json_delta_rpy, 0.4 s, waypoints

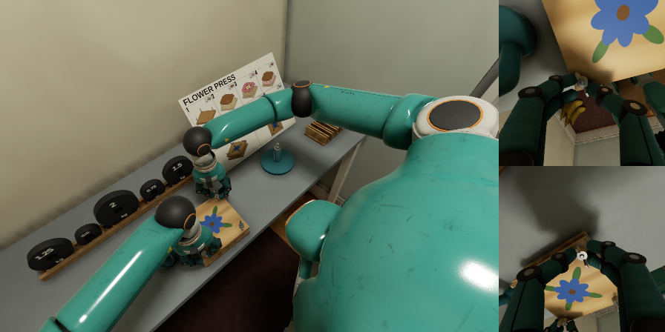R 474 -43 869, 0 0 -100, -70 -72 0, 13, tips 0 -15 145, 12 14 147, -12 14 146. L 376 121 868, 1 0 -100, -57 -82 0, 12, tips 0 16 145, 12 -14 147, -12 -13 146. Base. Camera 125 185 1483, 41 -47 -78, -81 -59 -7

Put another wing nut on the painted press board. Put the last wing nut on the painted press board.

{"right": {"position": {"x": 1.2, "y": -1.6, "z": 10.0}, "rotation": {"roll": 0.0, "pitch": 0.0, "yaw": -4.1}, "thumb": {"thumb_x": 0.0, "thumb_y": 0.4, "thumb_z": -0.1}, "index": {"index_x": 0.0, "index_y": 0.1, "index_z": -0.1}, "middle": {"middle_x": 0.0, "middle_y": 0.1, "middle_z": -0.1}}, "left": {"position": {"x": 0.0, "y": 0.0, "z": 10.0}, "rotation": {"roll": 0.4, "pitch": 0.1, "yaw": -1.2}, "grip": 0.09, "thumb": {"thumb_x": 0.0, "thumb_y": -0.4, "thumb_z": -0.2}, "index": {"index_x": 0.0, "index_y": 0.3, "index_z": -0.4}, "middle": {"middle_x": 0.0, "middle_y": -1.0, "middle_z": 1.0}}, "base": {"forward": 0.6, "left": -0.6, "turn_left": 0.0}}
